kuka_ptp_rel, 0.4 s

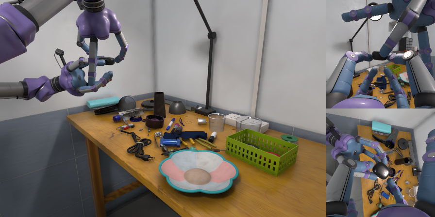R joints 45 -14 79 46 -115 111, 785 -45 312, 46 36 -81, 48 -87 -12, 63, tips 0 -41 179, 146 0 158, 0 42 179, -145 0 158. L joints 35 -5 46 129 -73 45, 793 -32 265, 46 -84 27, -72 -18 66, 45, tips 0 37 179, 39 -4 179, 0 -27 175, -27 0 175. Camera 242 -645 351, 80 52 -29, 54 -84 -2

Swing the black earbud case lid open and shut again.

R: PTP_REL {A1 -0.29, A2 -0.02, A3 -0.02, A4 -0.26, A5 0.42, A6 -0.33}
R: GRIP(63.5)
L: GRIP(28.8)
L: SET_thumb({thumb_x 0.0, thumb_y -1.8, thumb_z -1.0})
L: SET_index({index_x -1.2, index_y 0.4, index_z -1.1})
L: SET_middle({middle_x 0.0, middle_y 1.8, middle_z -1.0})
L: SET_ring({ring_x 1.2, ring_y 0.0, ring_z -0.9})
